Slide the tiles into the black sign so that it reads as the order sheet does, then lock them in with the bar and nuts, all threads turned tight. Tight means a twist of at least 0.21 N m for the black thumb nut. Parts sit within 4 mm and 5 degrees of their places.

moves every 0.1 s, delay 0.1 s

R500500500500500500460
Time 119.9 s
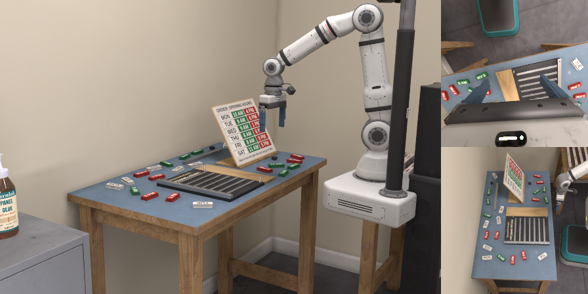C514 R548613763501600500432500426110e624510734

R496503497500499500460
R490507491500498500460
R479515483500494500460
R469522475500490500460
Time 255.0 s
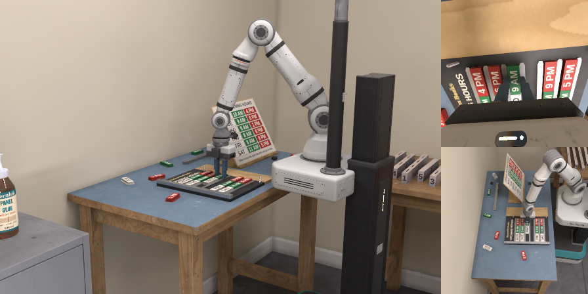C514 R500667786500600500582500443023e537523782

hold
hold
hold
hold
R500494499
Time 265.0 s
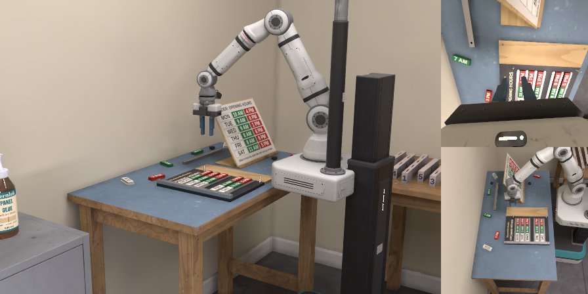C514 R485628818500600501590500456029e554514790

R479459548501494500500
R481463551502494500500
R485469555502495500500
R489478559501495500500
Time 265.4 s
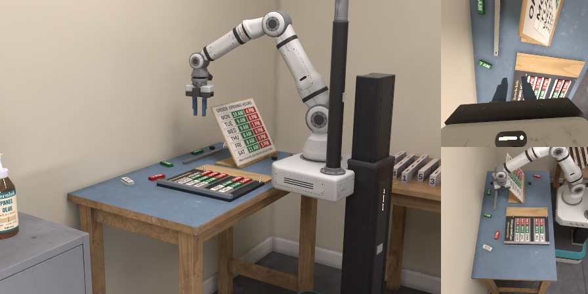C514 R477611837500600502593501463029e553516796

R496491562501494500500
R503505562501494500500
R510517559502495500500
R515526557502495500500
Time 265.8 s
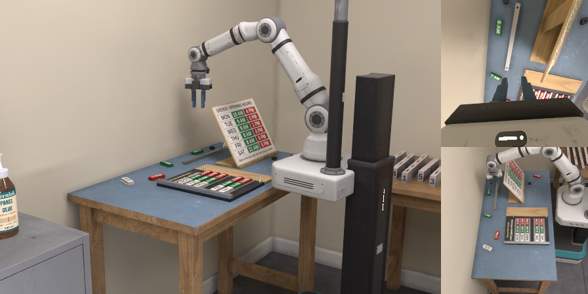C514 R477610865500600503596501472029e548524810

R519533555502494500500
R520536553501494500500
R521536551501495500500
R520534549502495500500
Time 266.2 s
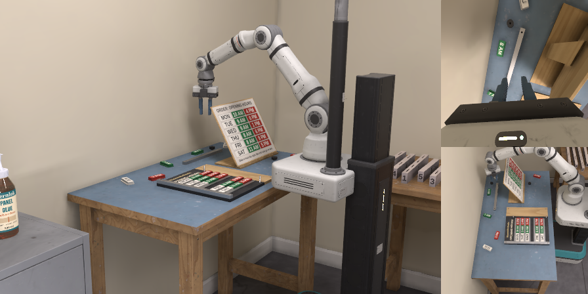C514 R484622884500600504598501478029e547530820

R521534549502495500500
R522535549502494500500
R523536551502494500500
R523536551502494499500
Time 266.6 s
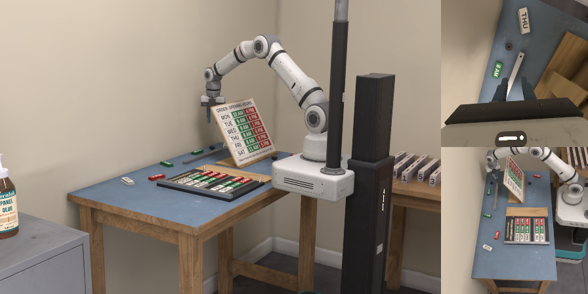C514 R493636904500600506599501486029e547540833

R523535551502495499500
R523536550501495500500
R522534546501495500500
R520530541502495500500
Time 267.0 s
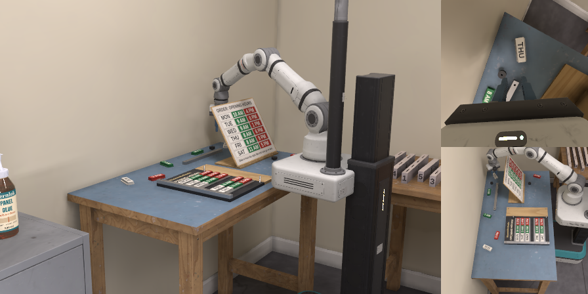C514 R502651924500600507600500494029e549554847

R515524532
R510518522
R505511512
R502504505
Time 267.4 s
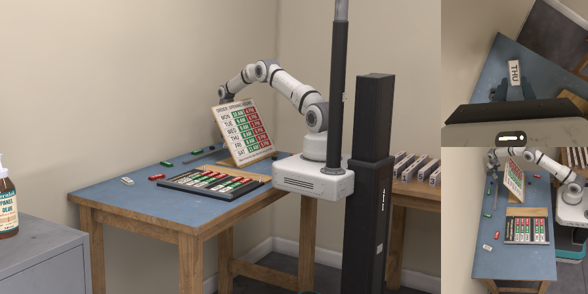C514 R508660936500600508600500497029e551567855

hold
hold
hold
R499505500500500500511
R499511500
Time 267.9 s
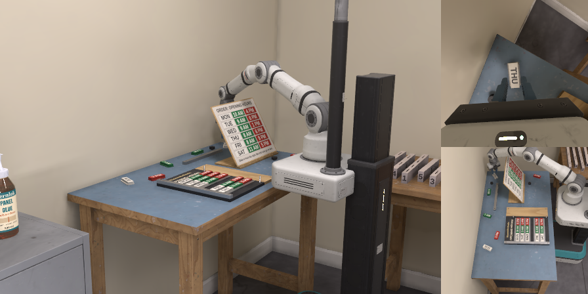C514 R508660936500600509600500497029e551569856

R499517500
R500518500
R500515500
R500510500
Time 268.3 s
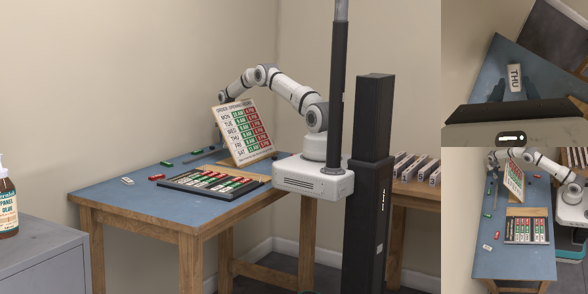C514 R508666936500600509600500497040e550572857

R500505500
hold
hold
hold
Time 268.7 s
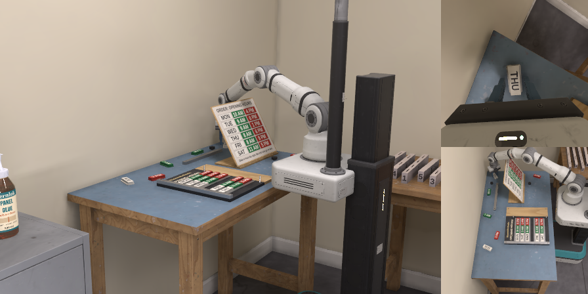C514 R508669936500600509600500497040e550574857

R500500500500500500460
hold
hold
hold
hold
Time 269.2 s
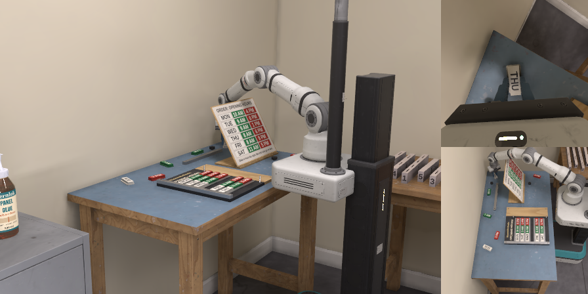C514 R508669937500600509600500497023e550574857

hold
R501494499
R501483498
R500469494499500499500
R499457486
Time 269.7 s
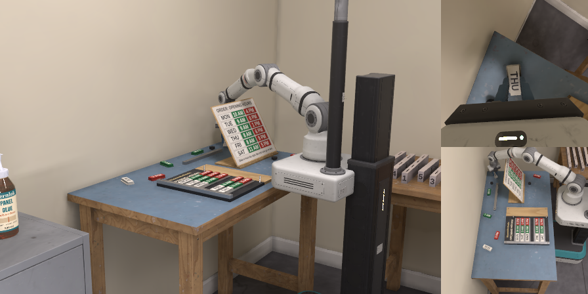C514 R508663936500600508600500497023e551570856

R498448477498502499500
R498440471498507499500
R498438468498516500500
R498438467498528501500
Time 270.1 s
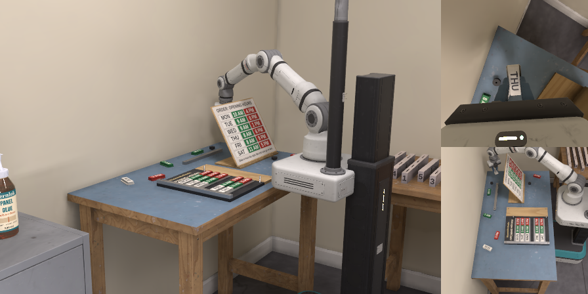C514 R507641925502600506599499487023e552551847

R498439467497537501500
R498439466497540501500
R497439465497541501500
R498439463498541501500
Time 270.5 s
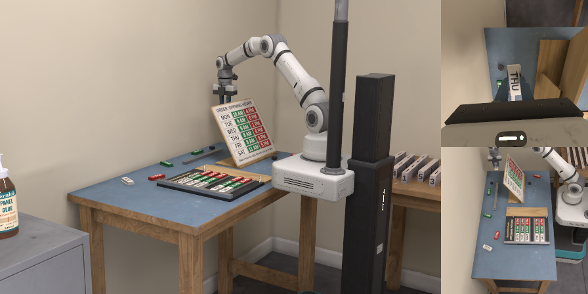C514 R506620914502600503583500445023e555540839

R501443459498541500500
R504450453498541500500
R509462445497542500500
R514477438498542500500
